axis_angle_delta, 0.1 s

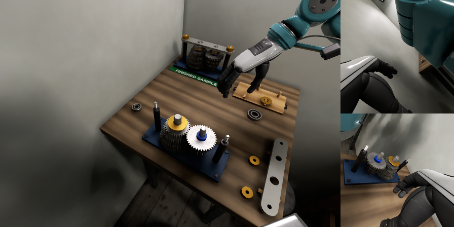R 448 -295 137, 0 1 -100, 14 99 1, 61, tips 15 9 124, 24 85 126, 6 84 126. L 151 360 206, 42 -23 -88, -77 42 -48, 96, tips 15 12 123, 21 -106 124, 4 -106 125. Base. Head -16 50. Camera 178 -21 432, 62 -18 -76, -27 -96 0

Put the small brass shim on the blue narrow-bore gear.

right position: 0.9 -4.6 -2.4; rotation: -1.00 -0.01 -0.06 0.4; thumb: 0.0 0.0 0.0; index: 0.0 0.0 0.0; middle: 0.0 0.0 0.0
left position: 0.0 0.0 0.0
base: 0.0 0.0 0.0
